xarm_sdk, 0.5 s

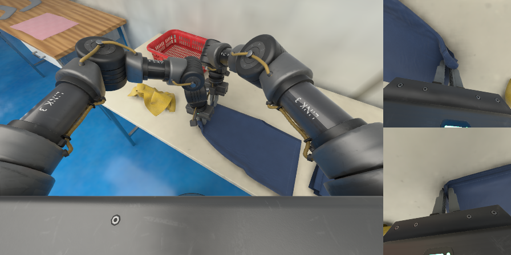R 626 -114 820, -20 -3 -98, -49 -87 12, 9. L 512 -52 820, 8 -18 -98, 48 87 -12, 12. Base. Head 0 58. Camera 117 1 1392, 53 0 -85, 0 -100 0
right.set_servo_cartesian([625.6, -113.6, 820.0, 172.9, 8.9, -30.4])
right.set_gripper_position(68)
left.set_servo_cartesian([512.5, -51.6, 820.0, -172.9, 9.1, 152.4])
left.set_gripper_position(91)
base.move(0.0, 0.0, 0.0)
head.move(0.0, 58.0)

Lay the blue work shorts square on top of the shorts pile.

right.set_servo_cartesian([615.4, -129.1, 881.2, 178.4, 9.2, -31.0])
right.set_gripper_position(38)
left.set_servo_cartesian([502.9, -63.2, 881.2, -178.4, 9.1, 149.6])
left.set_gripper_position(56)
